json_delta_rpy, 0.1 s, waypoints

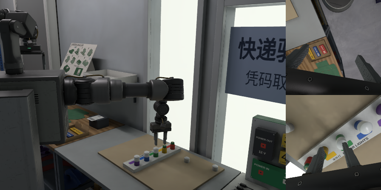R 280 -651 122, 0 0 -100, -9 100 0, 42. L 456 28 541, 0 0 -100, 0 100 0, 110. Base. Camera -973 -303 737, 95 -19 -25, -19 -98 0

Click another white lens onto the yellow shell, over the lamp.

{"right": {"position": {"x": -16.0, "y": -46.9, "z": -11.3}, "rotation": {"roll": -0.1, "pitch": 0.0, "yaw": -0.1}, "grip": 0.41}, "left": {"position": {"x": 0.1, "y": -0.5, "z": -0.2}}, "base": {"forward": -0.2, "left": 0.0, "turn_left": 0.0}}
